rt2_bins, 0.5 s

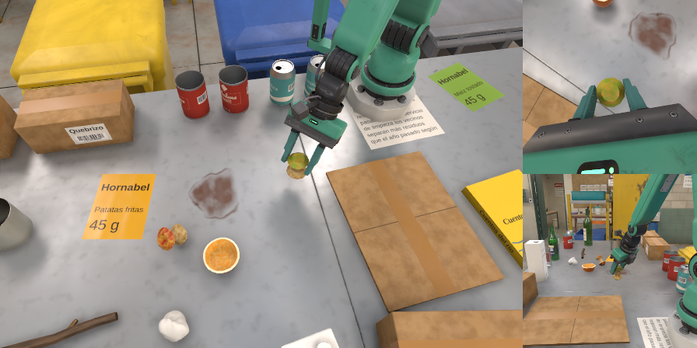R 377 -43 89, 50 -6 -87, 3 -100 8, 47. Camera 771 146 681, -45 -33 -83, -58 82 -1

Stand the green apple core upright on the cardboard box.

0 128 134 131 128 128 133 155
